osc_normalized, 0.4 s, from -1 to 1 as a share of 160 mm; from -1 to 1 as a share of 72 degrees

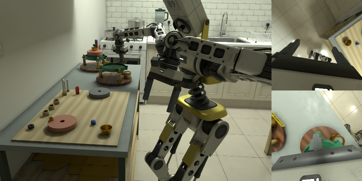R 106 -717 138, -22 -14 -97, -53 85 0, 0. L 395 281 253, 30 6 -95, 21 -98 0, 110. Base. Camera 776 880 575, -41 -83 -37, -90 44 2

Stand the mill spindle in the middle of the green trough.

[0.125, 0.064, 0.196, -0.006, 0.003, 0.052, 0.40, 0.000, 0.000, 0.000, 0.000, 0.000, 0.000, -1.00, 0.000, 0.000, 0.000]
